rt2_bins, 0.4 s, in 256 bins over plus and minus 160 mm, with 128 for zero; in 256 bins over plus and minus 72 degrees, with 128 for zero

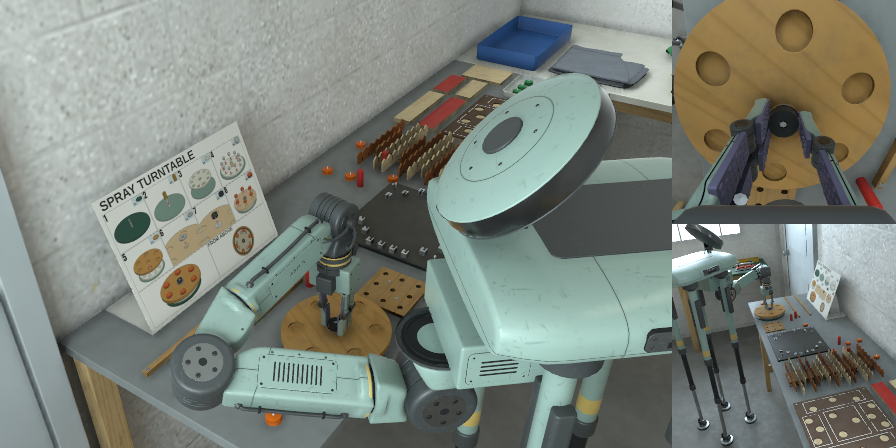R 350 -279 66, 0 0 -100, 84 -54 0, 28. Base. Camera 468 742 992, -10 -82 -56, -99 12 -1

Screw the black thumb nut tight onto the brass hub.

0 128 128 128 128 128 128 165 128 128 128
